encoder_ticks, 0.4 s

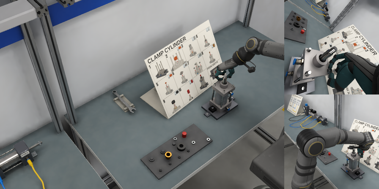R joints 30 7 27 105 33 47 -67, 490 52 137, 0 0 -100, 71 70 0, 0, tips 8 30 90, 21 48 92, 5 38 60. Torso joints 511. Base. Camera -191 990 1220, 56 -40 -72, -61 -79 -3
2393,2128,2354,3247,2428,2587,1283,0,8,30,90,21,48,92,5,38,60,511,0,0,2048

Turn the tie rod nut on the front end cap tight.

2394,2127,2354,3249,2429,2587,1281,1,15,33,88,17,44,89,5,38,60,511,0,0,2048
